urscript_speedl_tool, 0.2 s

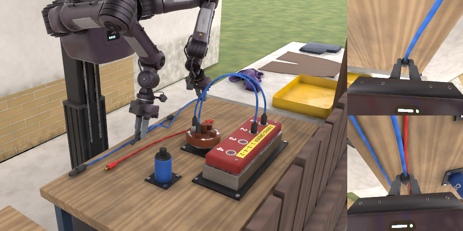R -121 613 1169, -15 94 -29, 75 -8 -66, 20. L 142 617 1555, 25 91 32, -85 4 53, 17. Base. Camera 1534, 0 42 91, 100 -1 0

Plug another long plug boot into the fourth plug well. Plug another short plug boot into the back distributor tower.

speedl(in_tool([0.015, 0.191, -0.054, -0.02, 0.69, 0.23]), a=5) # right
rq_move(255) # right
speedl(in_tool([0.141, -0.115, -0.109, 0.00, 0.65, -0.11]), a=5) # left
rq_move(254) # left
set_base([0.000, 0.000, 0.00])
